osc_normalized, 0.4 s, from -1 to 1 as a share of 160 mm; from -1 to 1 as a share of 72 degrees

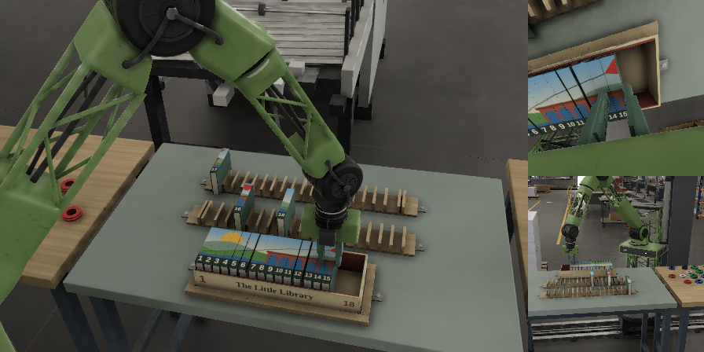R 777 -198 81, 0 0 -100, 58 -81 0, 24. Base. Camera 199 -758 933, 48 64 -61, 77 -63 -6

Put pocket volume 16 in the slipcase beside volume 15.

[-0.001, 0.008, 0.062, 0.000, 0.000, 0.000, 0.53, 0.000, 0.000, 0.000]
